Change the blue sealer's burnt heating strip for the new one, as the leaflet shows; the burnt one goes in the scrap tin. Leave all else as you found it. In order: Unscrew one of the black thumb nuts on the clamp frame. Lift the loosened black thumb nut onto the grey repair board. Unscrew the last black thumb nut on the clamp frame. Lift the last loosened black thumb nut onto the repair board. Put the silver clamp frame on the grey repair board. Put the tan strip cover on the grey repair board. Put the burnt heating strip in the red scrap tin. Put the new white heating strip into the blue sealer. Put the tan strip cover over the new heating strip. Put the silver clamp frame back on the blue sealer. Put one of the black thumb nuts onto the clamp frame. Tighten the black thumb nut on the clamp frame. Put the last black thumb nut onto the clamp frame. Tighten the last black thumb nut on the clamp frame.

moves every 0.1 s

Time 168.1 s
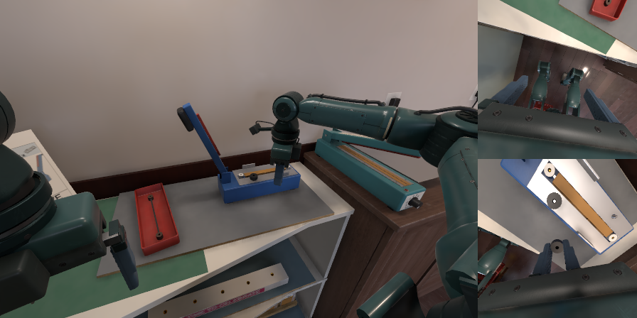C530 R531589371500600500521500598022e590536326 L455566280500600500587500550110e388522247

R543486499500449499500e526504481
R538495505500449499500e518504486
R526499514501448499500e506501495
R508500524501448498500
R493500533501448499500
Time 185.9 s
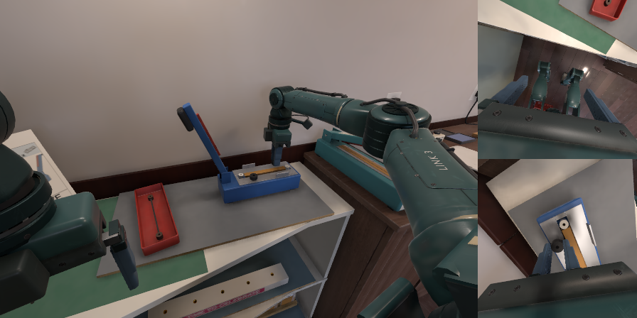C530 R531593400500600499500499400023e568536336 L455565279500600500587500550110e387522247

R500500500500555501510
R500500500500534500500
R500500500500512500500
R500500500500502500500
R500500500500496500500
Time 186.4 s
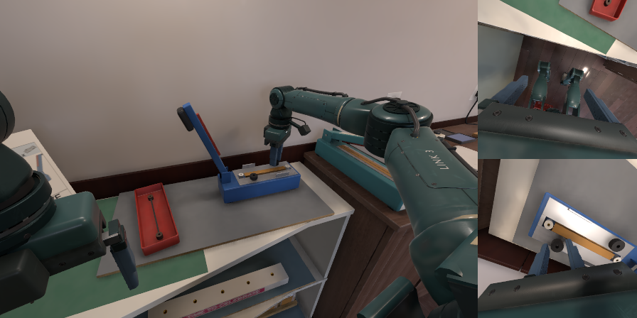C531 R531593400500600499449499414033e568536336 L455565279500600500587500550110e388522247

R500500500500475499500
R500500500501453499500e500500501
R500501500500443500500
R501500500500441500500
R500501500501441499500e500501501
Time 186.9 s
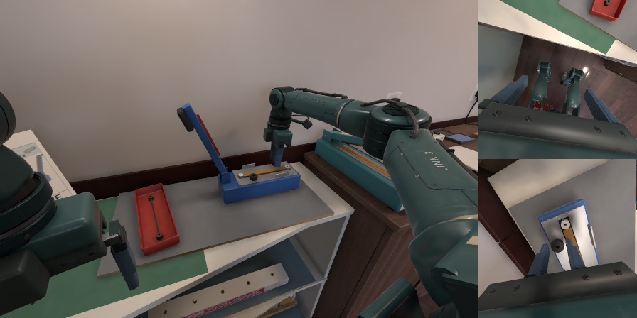C531 R531593400500600499528499404033e568537336 L455566280500600500587500550110e387522247

R500500500501441499500
R500499500500440499500
R501500500500441499500e500501500
R500500500500441500500
R500500500500441500500e500498499
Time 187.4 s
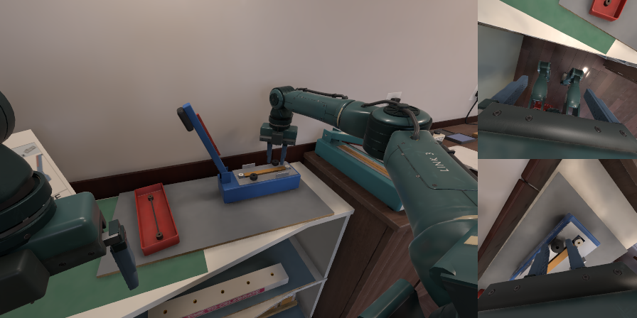C531 R531593400500600499598500483033e568537336 L455566280500600500587500550110e388522247

R500501500501441499500
R499500500501441499500
R500500500500441499500
R500500500500441499500
R500500500500441499500e499499500
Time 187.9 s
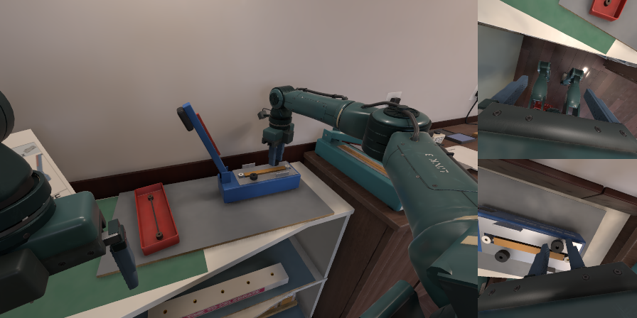C531 R531593400500600499559500581033e568538336 L455565279500600500587500550110e388522247

R500500500500442500500
R500499500501441500500
R501501500501441499500
R500500500500441499500e499500500
R500500500500441499500
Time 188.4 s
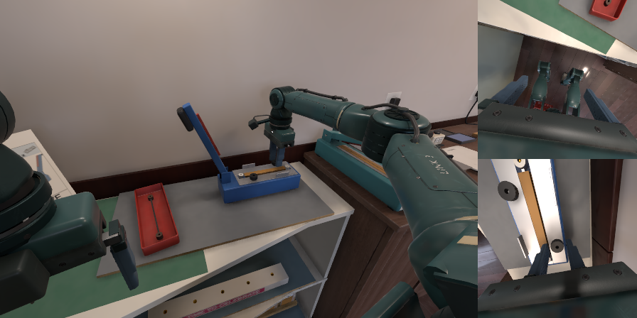C531 R531594400500600499454501589033e568539336 L455566279500600500587500550110e387522247

R500500500501441500500
R500501500501440500500e501499500
R500500500501440499500
R500499500501445499500
R500500500500466500500
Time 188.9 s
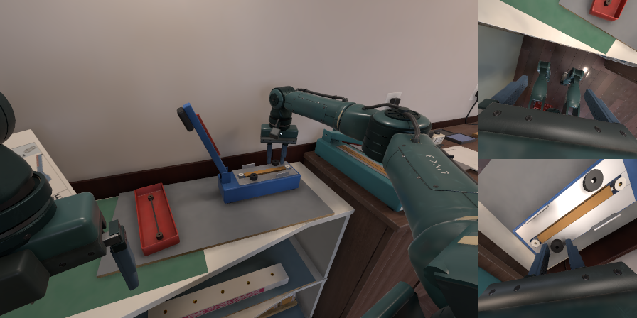C530 R531593400500600500400500499033e569539336 L455566279500600500587500550110e388522247

hold
hold
hold
R500500500500500500485
hold
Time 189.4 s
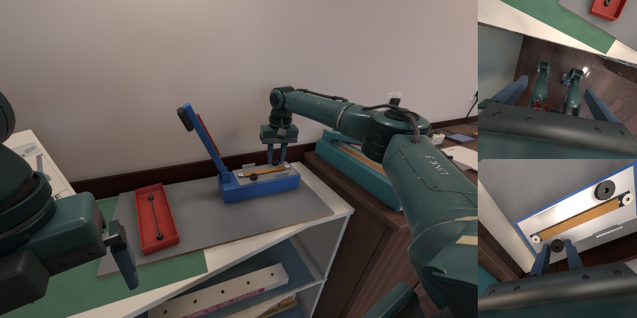C531 R531593400500600499401500488025e569539336 L455566279500600500587500550110e387522247

hold
hold
R500500500500513500500
R500500500500537500500
R500500500499554500500e499497499
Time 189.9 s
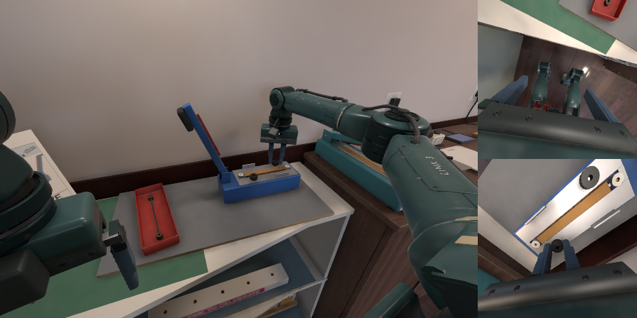C531 R531593400500600499403501525023e569539336 L455566279500600500587500550110e387522247

R500500500499559501500
R500500500500559501500
R500500500500559501500e500498501
R500500500500559501500
R500500500500559501500
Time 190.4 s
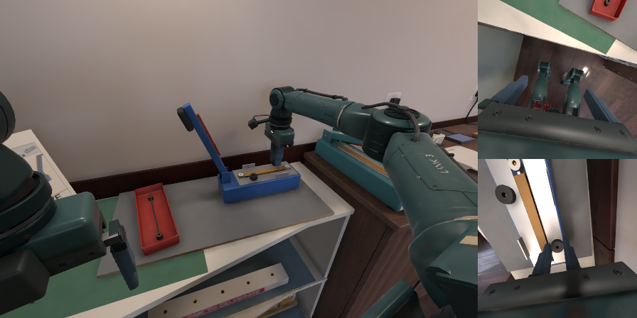C531 R532593400501600499480501598023e569538336 L455566279500600500587500550110e388522247

R499500500500558501500e499497501
R499499500499559501500
R500499500499559501500
R500499500500559501500
R500499501500559501500e499499501
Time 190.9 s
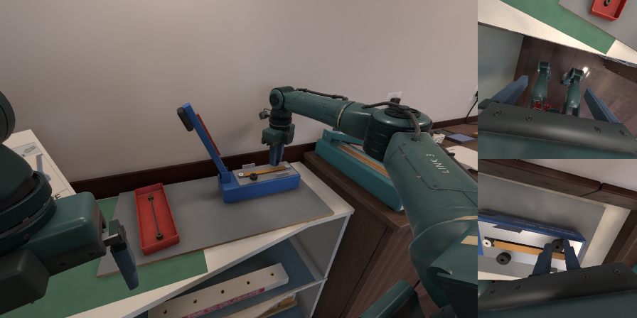C531 R532593400501600500579500561023e569538336 L455566279500600500587500550110e388522247

R500499501499559501500
R500499501500559501500e499496500
R500499501500559501500
R500499501500559501500
R500499501500559501500
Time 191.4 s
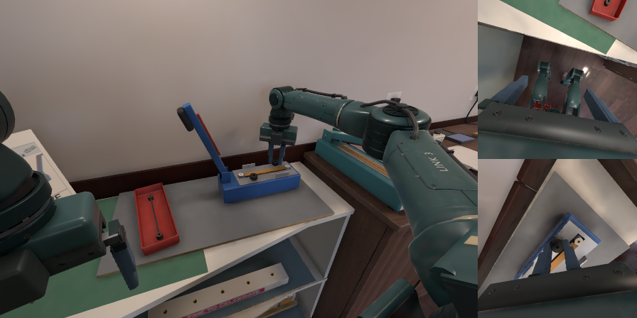C531 R531593400501600499590499456023e568537336 L455565279500600500587500550110e388522247

R500499501500559501500e500495499
R500499501500560501500
R500499501500560501500
R500499501500559501500
R500499500500559500500
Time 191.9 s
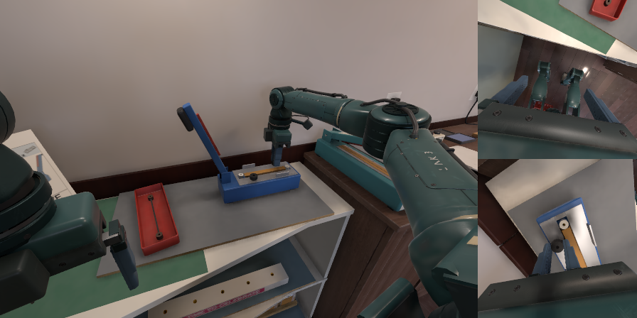C531 R531594400500600499500499400023e568536336 L455566279500600500587500550110e388522247

R500499500500559500500e500495499
R500499500500546500510
R500499500500522500509
hold
hold
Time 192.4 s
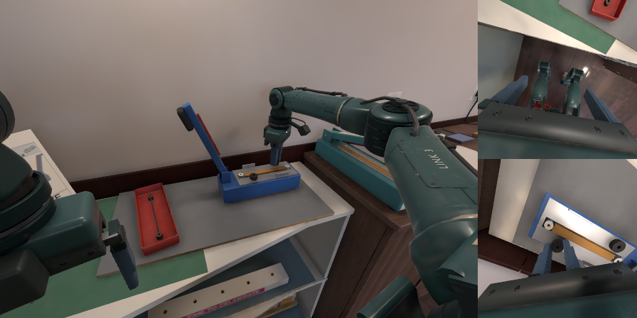C531 R531593400501600499449499414023e568535335 L455565279500600500587500550110e388522247

hold
hold
hold
hold
R500500500500487500500
R500500500501463500500
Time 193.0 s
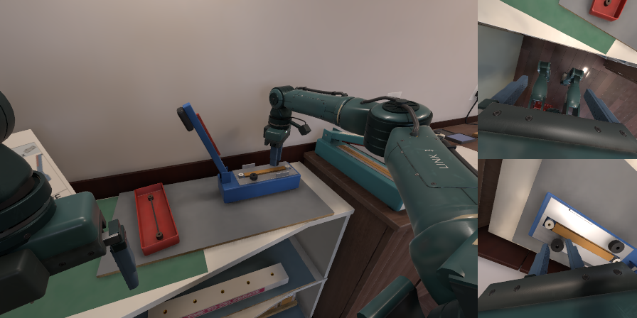C531 R531593400500600499456499410032e568535336 L455565279500600500587500550110e388522247

R501501500501447500500
R500500500500442499500e499500500
R500500500500441499500
R499500500500440499500
R501501500500441499500
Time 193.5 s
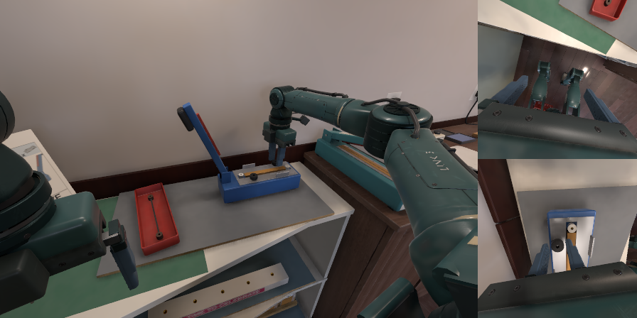C530 R531593400500600499558499418032e568536336 L455565279500600500587500550110e388522247

R500500500500441500500e500500500
R500500500501441500500
R500500500501441500500
R500500500500441499500e499501500
R500500500500442499500
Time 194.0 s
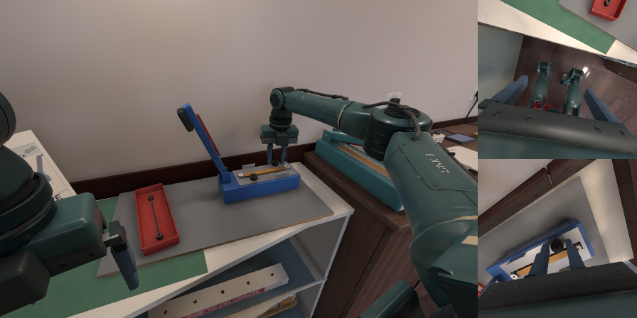C531 R532594400500600499599500515032e569538336 L455566279500600500587500550110e387523247

R499499500501441499500
R500500500501440499500e500499500
R500500500500440499500
R500500500500441499500
R500501500500441500500
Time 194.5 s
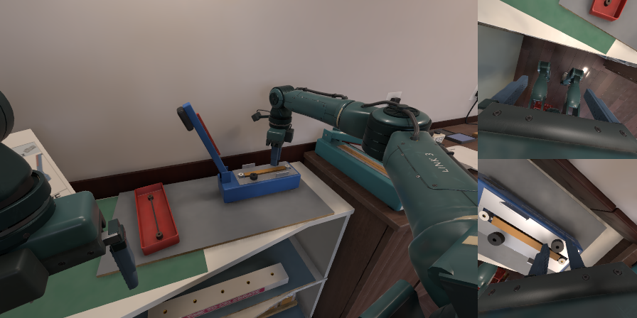C531 R531593400501600499529501596032e568538336 L455565279500600500587500550110e388522247

R500500500500442500500e500500500
R500500500501441499500
R500500500501441499500
R500500500500441500500e499499500
R500500500500441500500
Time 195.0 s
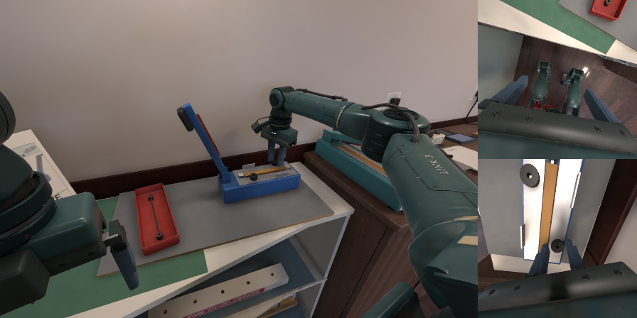C531 R531593400500600499435501576032e568538336 L455566279500600500587500550110e388523247

R500499500501441499500
R500500500501441499500
R500500501501454500483
R500500500500478500500
hold
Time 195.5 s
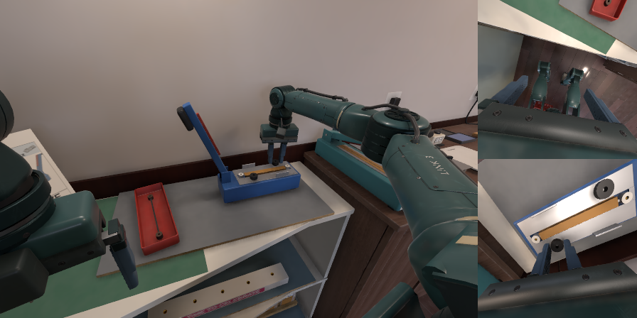C531 R531593400500600499401500489023e569539336 L455565279500600500587500550110e388522247

hold
R500500500500500500500
R500500500500500500492
R500500500500512500500e499496501
R500500500500533500500
R500500500500547501500
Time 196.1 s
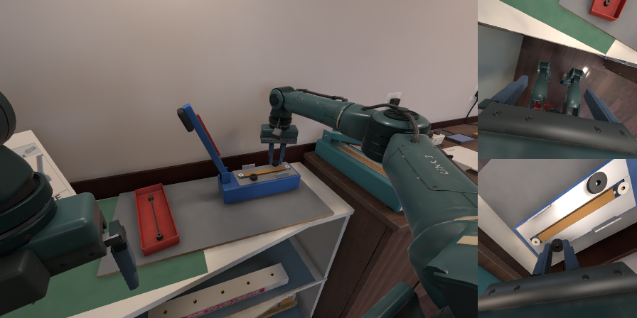C530 R531594400501600499401501512022e569539336 L455566280500600500587500550110e387523247

R500500500500551501500
R500500500499552501500e499499500
R500500500499552501500
R499500500500552501500
R499500500500553501500e500496500
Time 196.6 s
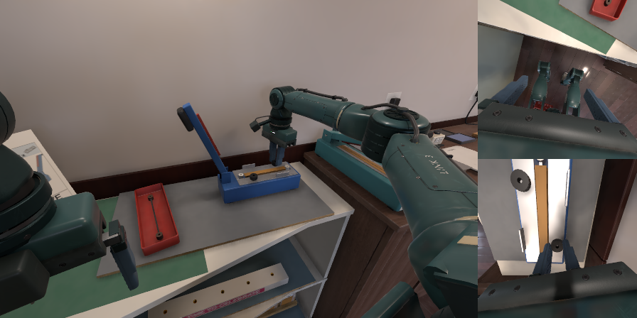C531 R532593400501600499454501589022e569539336 L455566279500600500587500550110e387522247

R499500500500553501500
R500500500500552501500
R500500500500551501500
R499500500499552501500
R499500501499552501500e498498500
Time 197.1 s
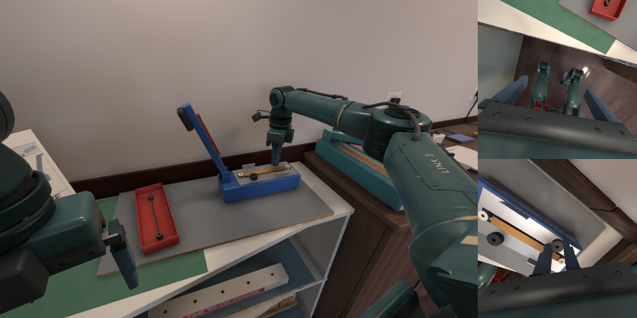C531 R532593400501600500540500592022e569538336 L455565279500600500587500550110e388522247

R499500501500553501500
R500500501500553501500
R500500501500552501500e500497499
R500500501500540501500
R500500501500520501500
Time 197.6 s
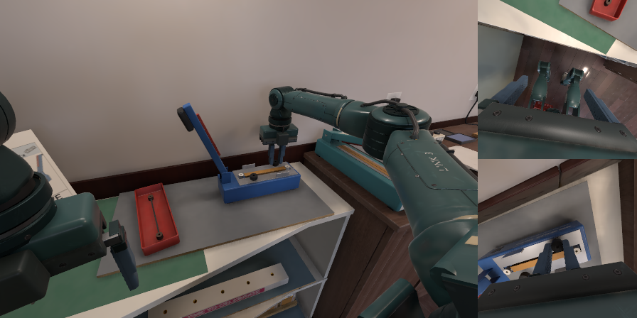C530 R532593400501600499598499519022e568537336 L455566279500600500587500550110e388522247

hold
hold
R500500501500505501500
R500500501500513501500
R500500501500521501500
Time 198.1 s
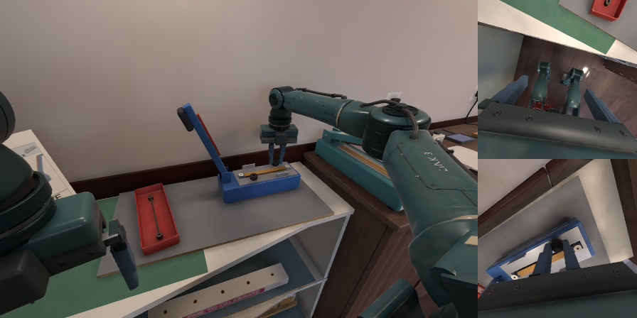C530 R532593400501600499600499503022e568537336 L455566280500600500587500550110e388522247

R500500501501528501500
R500500501501532501500
R500500501500534501500
R500500501500535501500e500496499
R500500501500535501500
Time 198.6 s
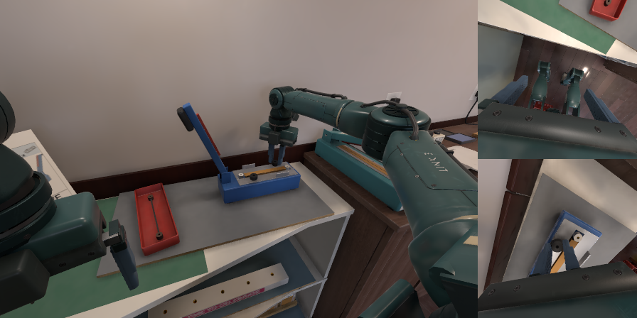C530 R531593400501600499583499444022e568537336 L455566279500600500587500550110e387522247

R500500501500536501500
R500500501501536501500
R500500501501535500500
R500500501500535500500
R500500501500536500500
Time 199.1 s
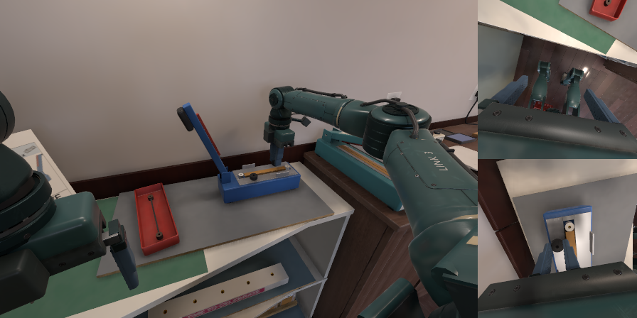C530 R531593400501600499530499405022e568537336 L455565280500600500587500550110e388522247

R500500501500534501500e501495498
R500500500500525501500
R500500500500517500500
R500500500500497500500
hold
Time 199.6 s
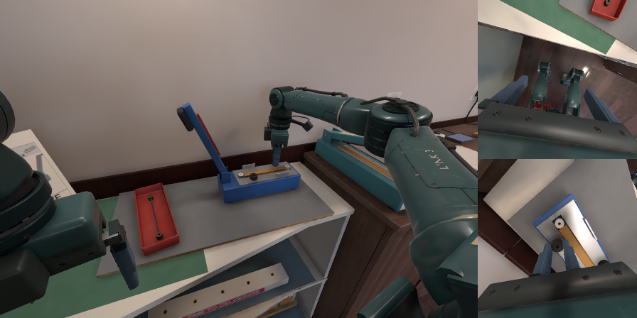C531 R531593400500600499496499400022e568535336 L455565279500600500587500550110e388522247

hold
hold
hold
R500500500500500500510
hold
hold
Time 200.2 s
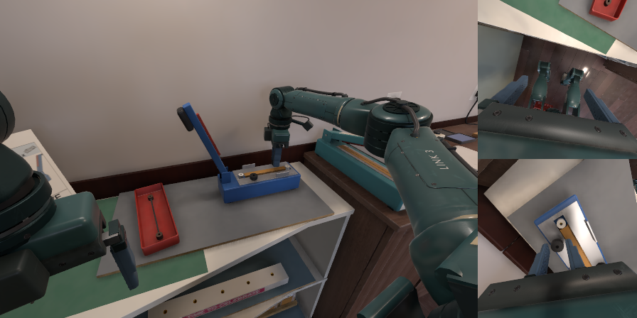C531 R531593400500600499499499400032e568536336 L455565279500600500587500550110e388522247

hold
R500499500
R500491500500499500500
R500480500500498500500
R499467499500494500500
R498457496500490499500
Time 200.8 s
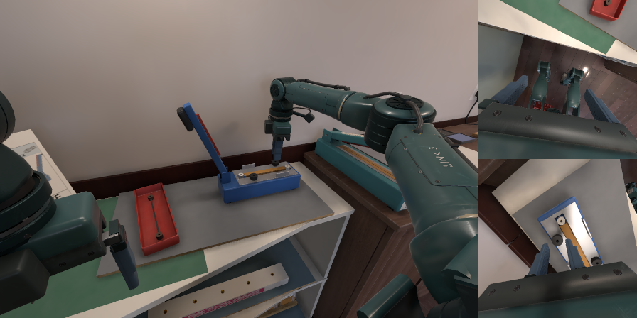C531 R531585400500600499504499400032e568533335 L455565279500600500587500550110e388522247

R493452489500487499500e499478495
R488455481500485500540e503478494
R483470469500485500540
R483486458500485500540
R496495452499485500540
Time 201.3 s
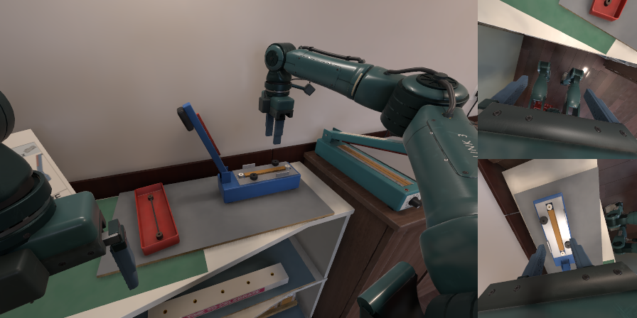C531 R525566387501600500530500405051e573524332 L455565279500600500587500550110e388522247

R512499452499485500540
R522501459499487500540
R523501469499490500540e532507483
R519501478499493500500e524506486
R514501486499496500500e516504490
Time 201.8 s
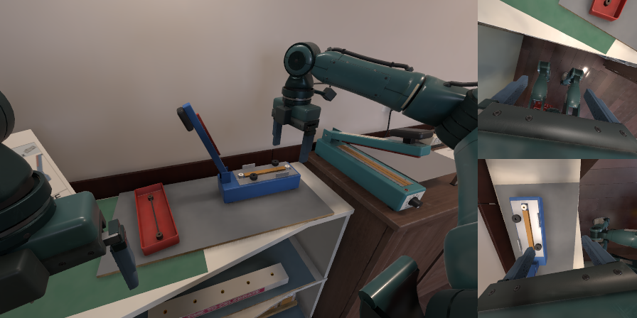C530 R534566367501600500551499414096e591528323 L455565280500600500587500550110e387522247

R507500494
R502500498
hold
hold
hold
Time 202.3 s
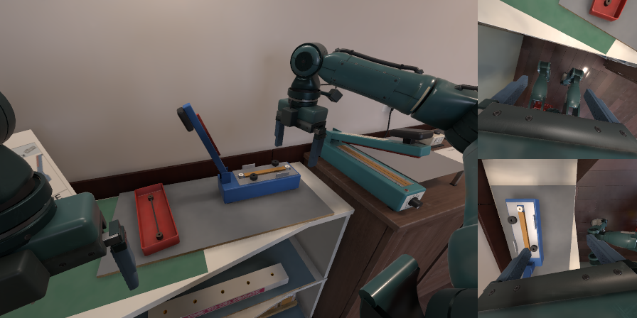C531 R536566366501600499552499414109e593529322 L455566279500600500587500550110e387522247

hold
hold
hold
hold
hold
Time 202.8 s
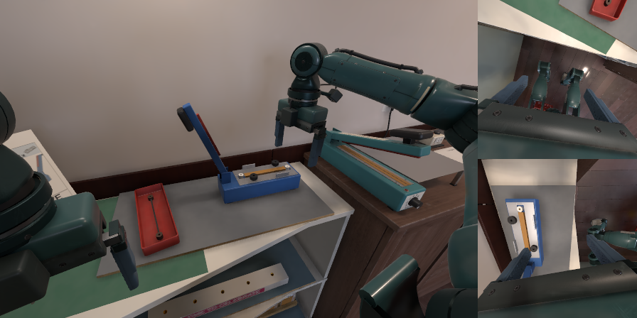C531 R536566366501600499552499414109e593529322 L455566279500600500587500550110e387522247

done
